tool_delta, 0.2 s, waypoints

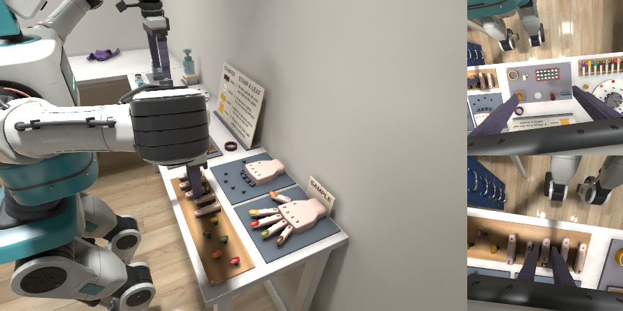R -112 526 548, 0 100 0, -41 0 91, 28. L -248 286 889, 0 100 0, -46 0 89, 128. Base. Camera 556, 0 59 81, 100 0 0

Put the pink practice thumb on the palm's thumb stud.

R500500502500500500500 L500500500 B500500500
